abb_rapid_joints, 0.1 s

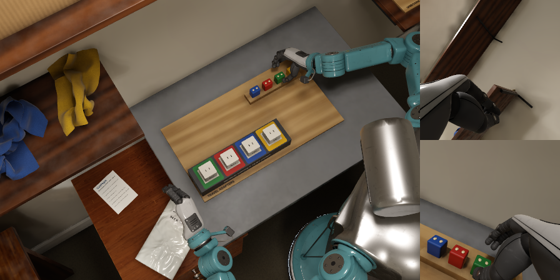R joints 58 64 -51 124 34 -72 92, 552 -277 933, 30 30 -91, 87 -47 13, 46, tips 15 16 124, 21 77 126, 4 77 125. L joints 59 87 -51 126 134 24 -57, 565 302 1143, 89 -25 -37, -32 23 -92, 0, tips 14 -41 123, 22 -50 126, 4 -50 125. Torso joints 245. Base. Camera 214 528 2421, 25 -29 -92, -83 -56 -4
T_ROB_R: MoveAbsJ [57.9,64.2,-51.0,124.4,33.6,-71.6,91.8], vmax, fine, tool0;
T_ROB_R: g_MoveTo 45.6;
T_ROB_R: Set_thumb [15.2,16.3,124.4];
T_ROB_R: Set_index [21.0,76.9,125.9];
T_ROB_R: Set_middle [4.2,76.9,125.4];
T_ROB_L: MoveAbsJ [58.6,86.6,-51.2,125.9,133.8,23.7,-56.9], vmax, fine, tool0;
T_ROB_L: g_MoveTo 0.0;
T_ROB_L: Set_thumb [13.7,-41.2,123.3];
T_ROB_L: Set_index [21.6,-50.0,125.6];
T_ROB_L: Set_middle [4.2,-50.0,125.3];
Set_torso [244.5];
Set_base [0.0,0.0,0.0];

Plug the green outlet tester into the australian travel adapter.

T_ROB_R: MoveAbsJ [55.1,63.9,-51.8,123.3,30.8,-69.0,93.0], vmax, fine, tool0;
T_ROB_R: g_MoveTo 39.5;
T_ROB_R: Set_thumb [14.9,18.9,124.4];
T_ROB_R: Set_index [21.0,73.9,125.9];
T_ROB_R: Set_middle [4.2,74.4,125.5];
T_ROB_L: Set_thumb [14.8,-43.4,123.4];
T_ROB_L: Set_index [21.6,-48.2,124.5];
T_ROB_L: Set_middle [4.4,-49.6,125.1];
Set_base [0.0,0.1,0.0];
